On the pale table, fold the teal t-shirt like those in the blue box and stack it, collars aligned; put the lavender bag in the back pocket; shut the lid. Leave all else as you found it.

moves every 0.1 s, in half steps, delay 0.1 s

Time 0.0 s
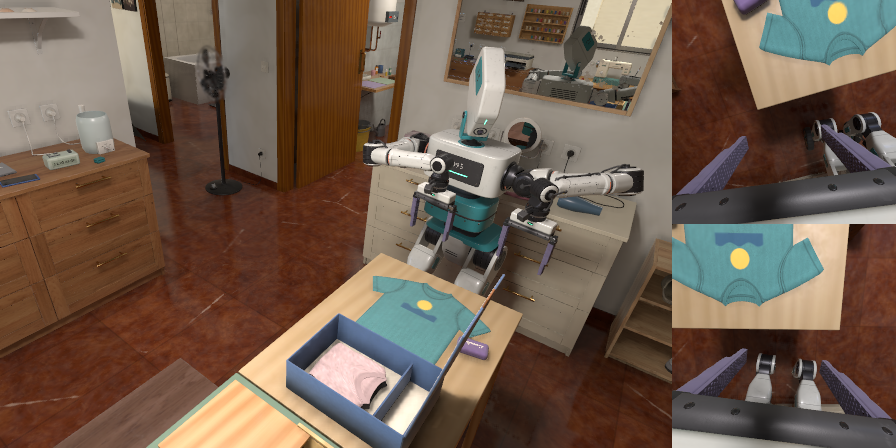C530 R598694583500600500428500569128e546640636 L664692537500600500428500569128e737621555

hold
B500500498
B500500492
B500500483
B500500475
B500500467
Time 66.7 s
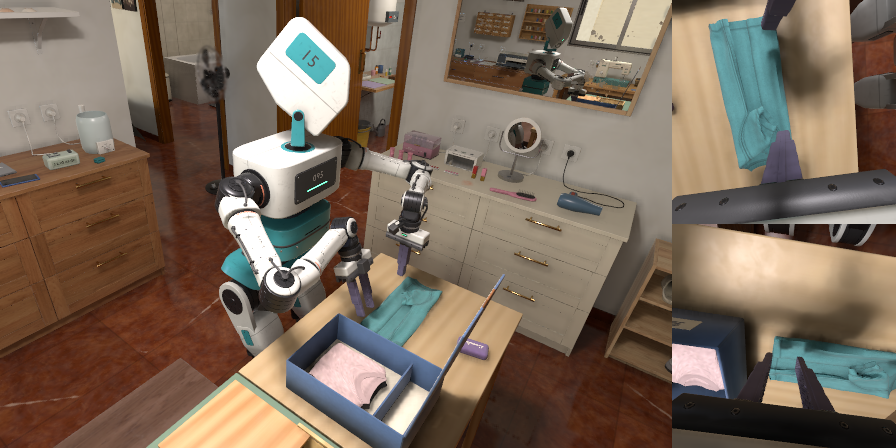C530 R537712493531593478559500581041e478655443 L568707535500600500419500559000e586647608

R500502500 L505498489500508500507
R500504500 L512496477502514501509
R501504498501500503500 L513496469502518501500
R501504498 L513496466499522502500
R500504500 L513494464499524502507
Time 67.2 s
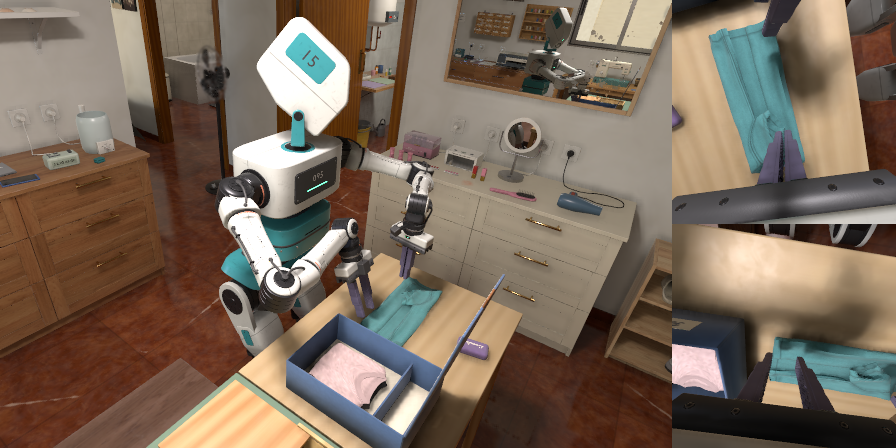C530 R537712492530593478559500581041e478655443 L571706529499600500428499570004e586646602

R500506500 L515494461502524501512
R500506500502500501500 L514496458502526501500
R500506500 L513496455499528502505
R502504501 L512496454499530502500
R502506501 L512498454499530502504
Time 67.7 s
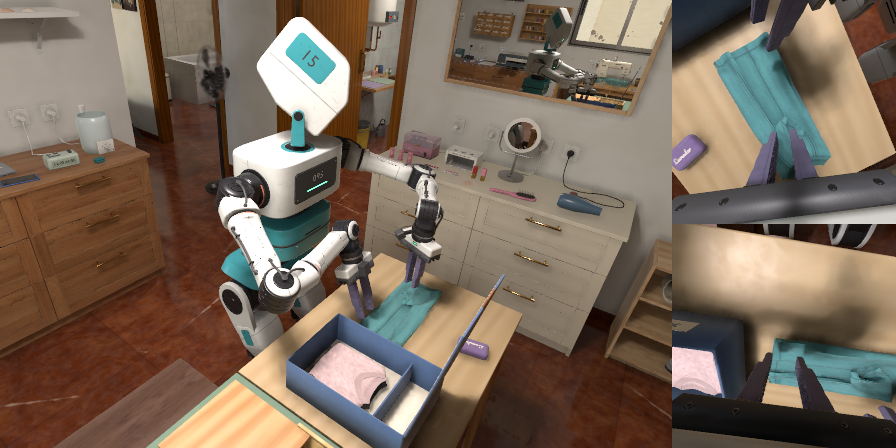C530 R537714493529593479559500581041e478655443 L575705517497600502449497586021e585644590

R500506500501500503500 L509498455499530502500
R500506500 L505498455499532502504
R502506501 L502498456497532501500
R503508499502500501500 L498500459497532501503
R503508499 L493500461500532500500
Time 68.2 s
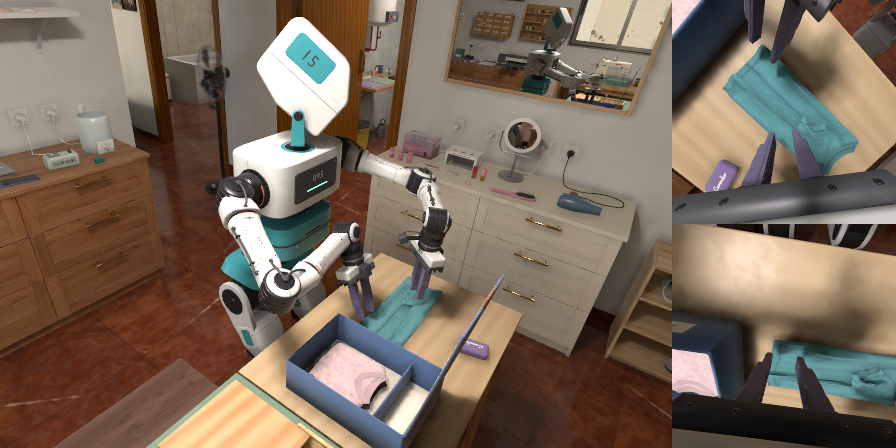C530 R537716493528594480559500581041e478656443 L576704505495600502478497597032e582643578

R500506500 L488500461500532500503
R500506500502500501500 L485504459499534502500
R502506501 L482508460498534504500
R500508500 L480510459498534504500
R500508500501500503500 L480512459499536502505
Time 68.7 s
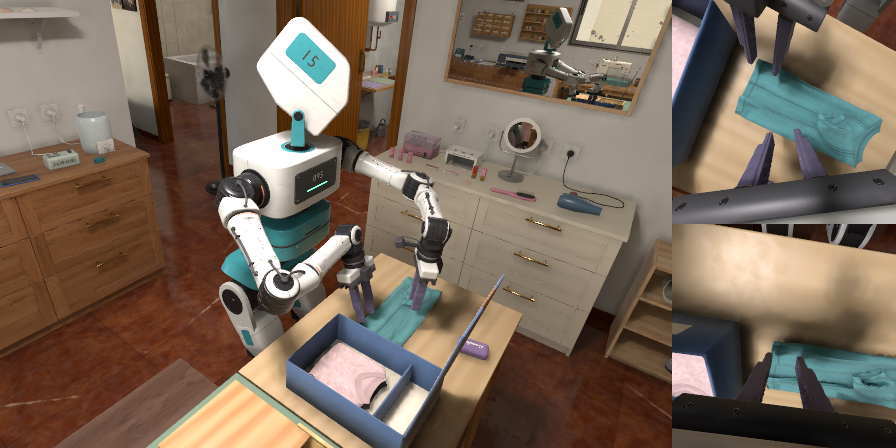C530 R538717493527594481559499581041e477657443 L572705495494600504507496600035e578642568

R500506500 L480514459497534501500
R502506501 L480516459496532503500
R502508501 L480518463499530502500
R500508500502500501500 L480520468499526502500
R500506500 L483520471497524501500
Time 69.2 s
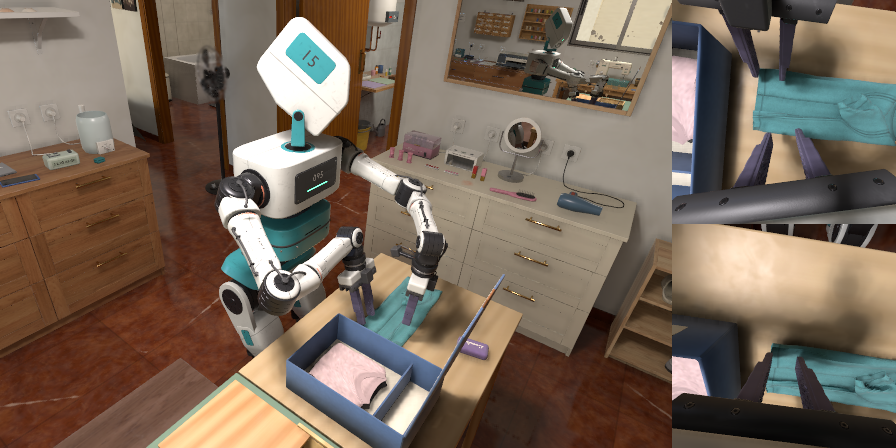C530 R538720493526595482559500581041e477658444 L566710483493600505540498592040e568643555

R502506501 L487518476497520501503
R502506501501500503500 L489518481497516501500
R501506498 L490518484497514501500
R501504498 L491520487500512500500
R500504500 L492522489500510500503
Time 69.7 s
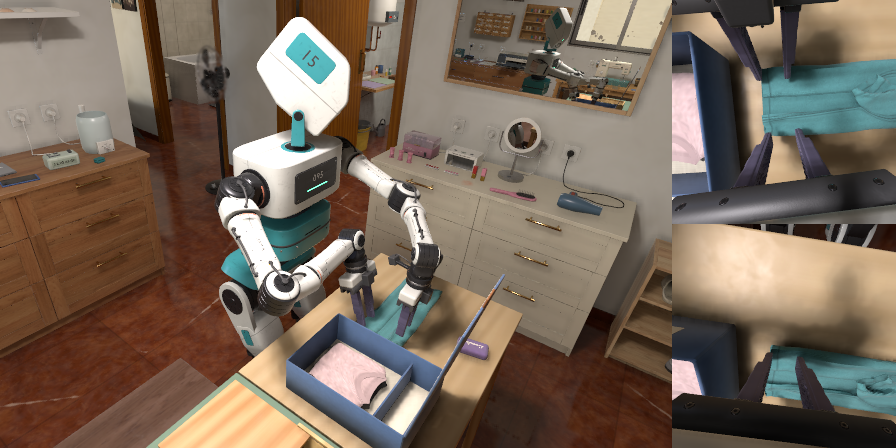C530 R538721493524595482559500581041e477658444 L563716478493600505554500584043e563645549

R500504500 L493524492498506499500
R502504501502500501500 L496524496498506499500
R502504501 L496522496
R500504500 L495520497499504502500
R500506500 L496514498
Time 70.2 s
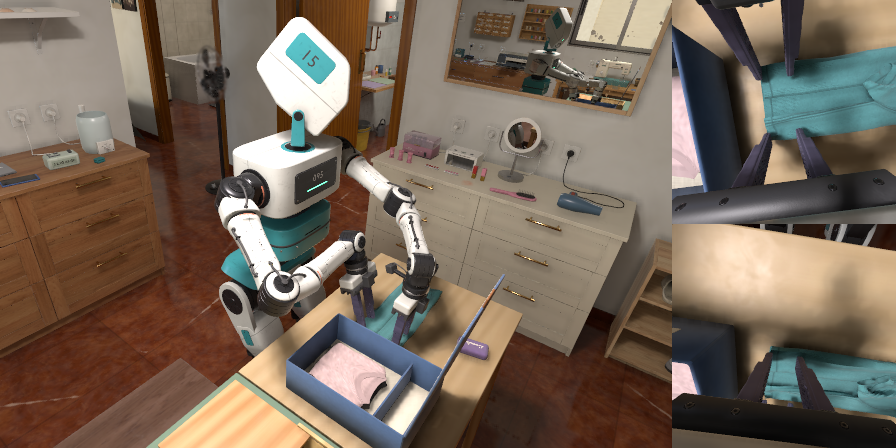C530 R538722493524596483559500581041e477659444 L561722476493600505559500581043e560648548

R500508500 L500510500500500500500
R500510500 L500510500
R500510500 L500512500e498498495
R500510500 L500514500
R500510500 L501512498
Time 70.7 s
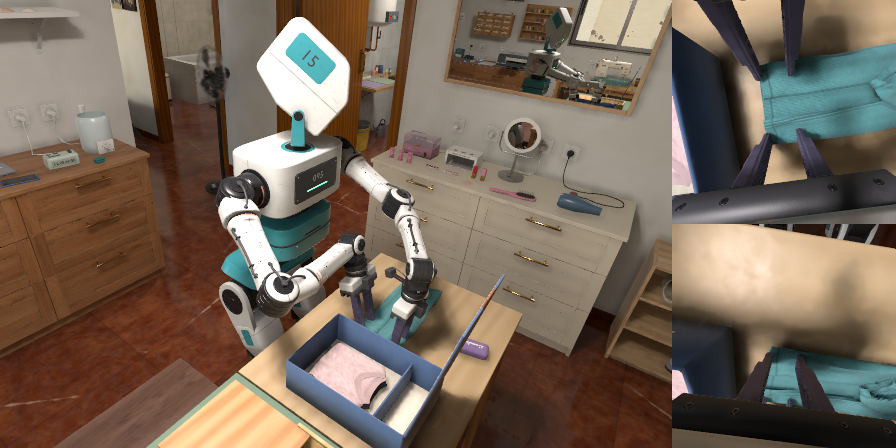C530 R538725493524596483559500581041e477660444 L561725476493600505559500581043e559648547

R500510500 L500510500500500500497
R500510500 L500510500500500500496
L502508501500500500508
hold
hold
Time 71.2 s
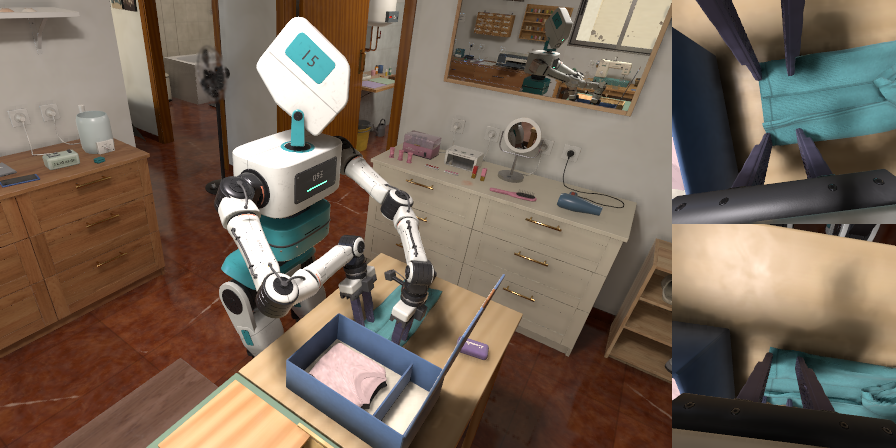C530 R538726493524595483559500581041e477661444 L561727476493600505559500581041e559649547

L500502500
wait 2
R500508500 L500506500
R500510500499500502497 L500508500500500500497
R498510499 L500508500
R497510496502500501494 L499508497500500500493
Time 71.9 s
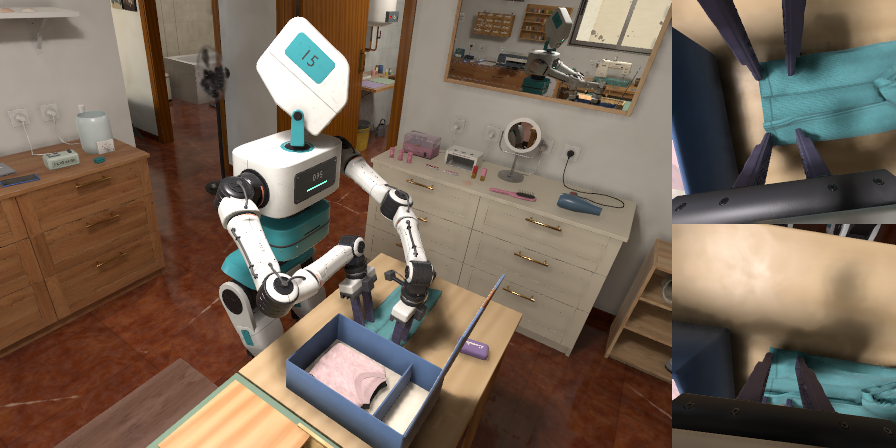C530 R539726493524595482559500581041e477661445 L561727476493600505559500581038e558649547

L497508496
R496510496502500501497 L497508496500500500497
R496510496499500502500 L497508496
R496510496499500502497 L497508496499500502497
L496508496
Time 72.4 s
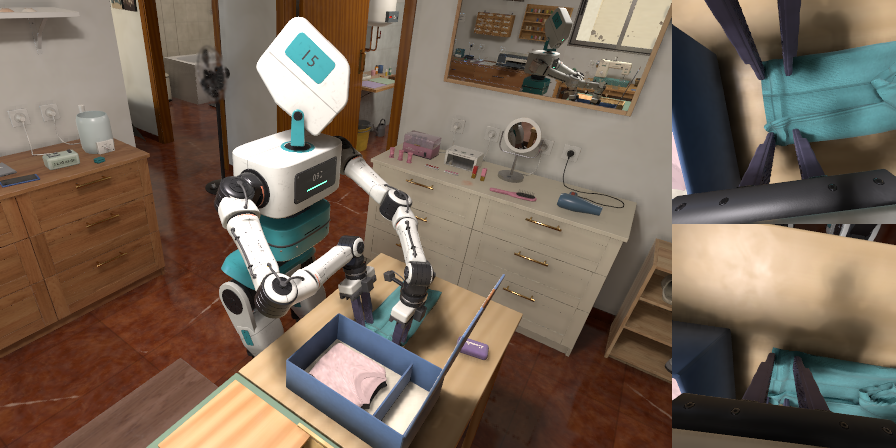C530 R538726492524595483559500581030e476661444 L560727475493600505559500581029e558649546

R496510496501500503496 L497508496499500502497
R494510495 L497508496
R494510495500500500497 L497508496500500500497
R495510493 L496508496
R495510493501500503496 L496508496500500500496
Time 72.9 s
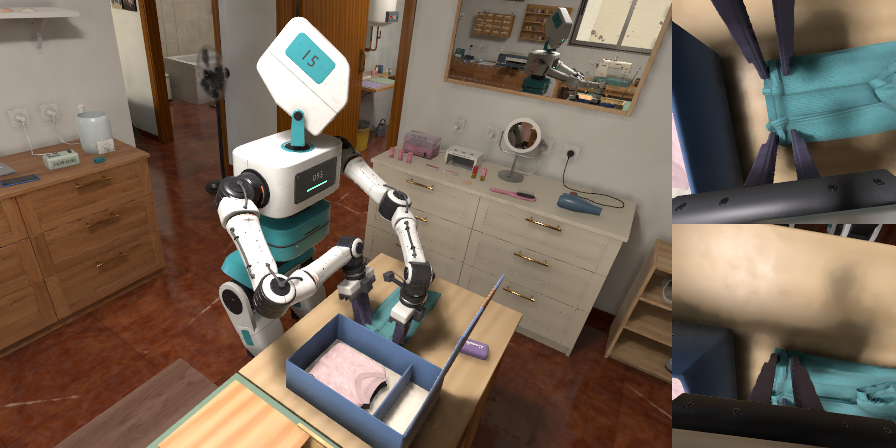C530 R538726491525595483559499581024e475660443 L560727475494600505559500581024e557649545

hold
R496510496499502502497 L497508496499500502497
R495510493 L496508496
R494510495499500502496 L496508496499500502496
R495510493 L496508496
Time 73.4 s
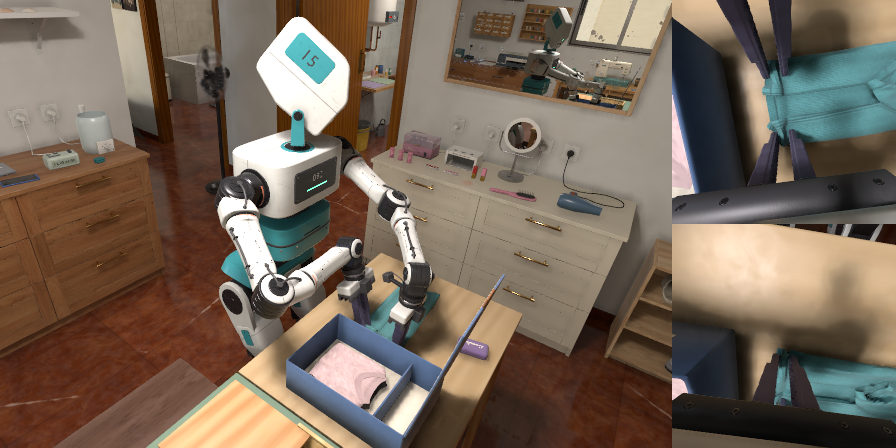C530 R537726491525595483559499581015e474660443 L559727474493600505559500581016e556649545

R495510493501500503496 L496508496500500500496
L496508496
R494510495499500502494 L496508496501500503494
R495510493499500502494 L496508496501502503493
R495510493 L496508496
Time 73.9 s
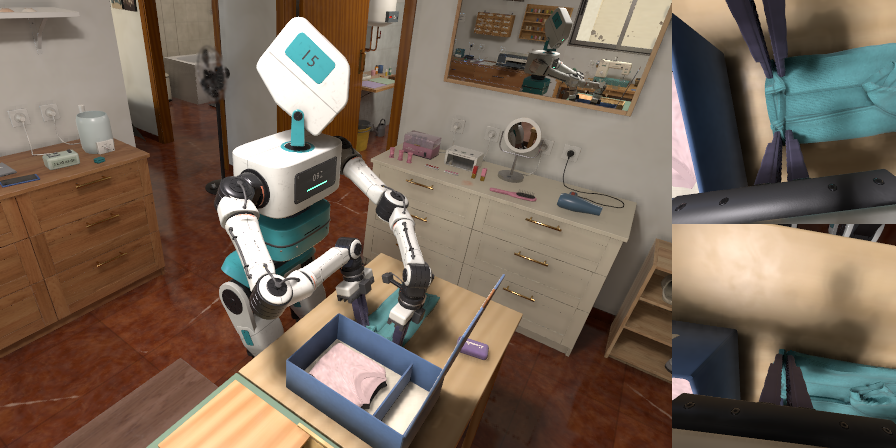C530 R537726490525595483558499581008e473660442 L559727473493600505559500581007e554649543

R494510495
hold
hold
R491506491497502505500 L495504493496498503500
R487500485494504508500e507490499 L491500487493498505500
R487496482492504507500e510486498 L488494483492500507500
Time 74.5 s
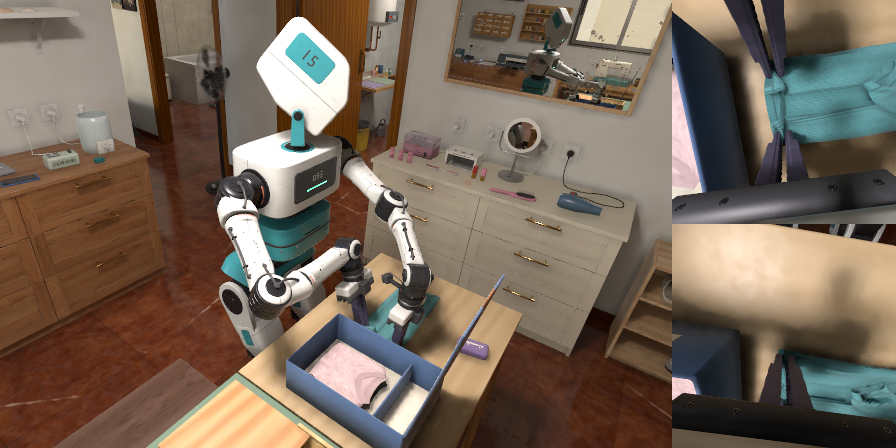C530 R535726489523596482559501581008e473659442 L558727472492600504559502581007e554649543

R487490482492504507500 L487488482490500506500
R489484486493502505500 L490484484491498504500
R494482490494502504500 L494482490493498505500
R496480496 L496480496
R500476500499500502500 L498478499
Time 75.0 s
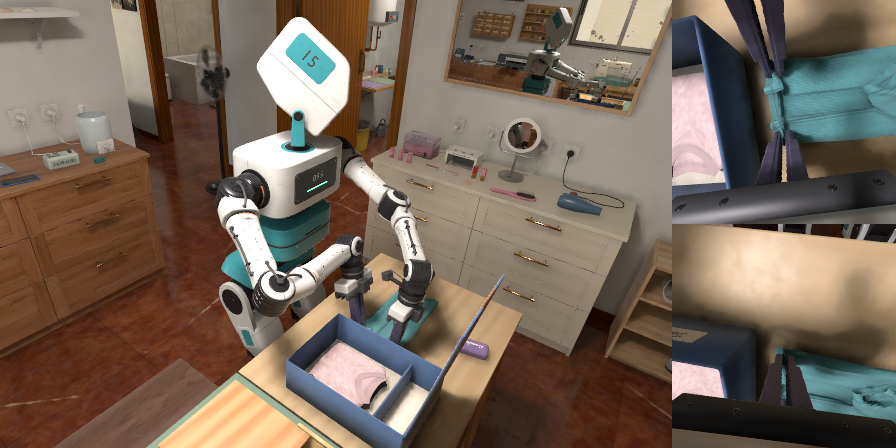C530 R533723485518595475561509579007e475657442 L555724468487599497558510581007e556649545

R501474503499500502500 L501474503
R504470506 L506470505
R506466510 L509466509
R510466512 L507464513
R511466514e524472505 L511466514
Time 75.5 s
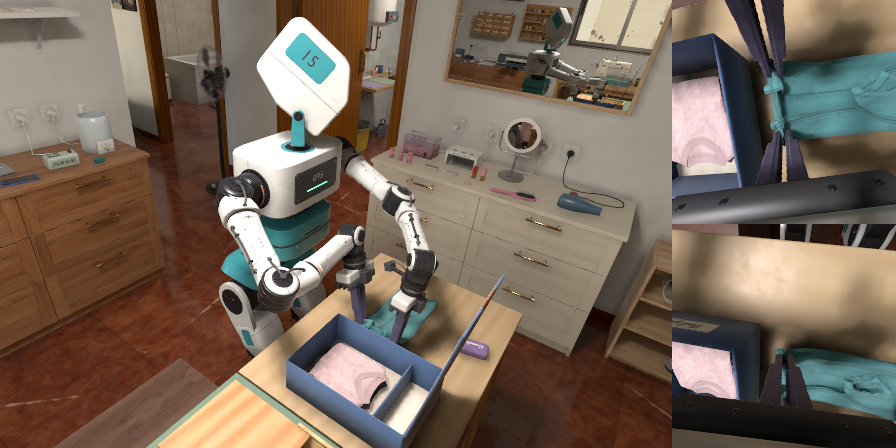C530 R534714486518595475561510579007e479653442 L556715470487599496558511581007e561645548

R511466514e527460504 L513466515
R513468518e528466507 L512470517
R515472519e527468509 L513472520
R516474521e530464513 L518474522
R519474525503500499500e527468513 L519474525503500499500
